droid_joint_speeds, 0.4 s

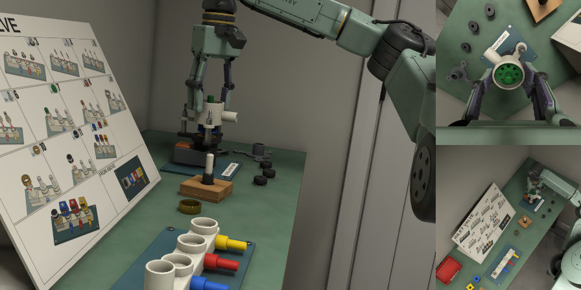R joints 87 111 -74 85 -70 107 -131, 622 -336 137, 0 0 -100, 71 71 0, 56. Torso joints 561. Base. Camera 410 593 261, 19 -96 -21, -97 -22 10

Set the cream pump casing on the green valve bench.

[-0.13, 0.11, 0.13, -0.28, 0.02, 0.22, -0.07, 0.58, 0.005, 0.000, 0.000, 0.000]
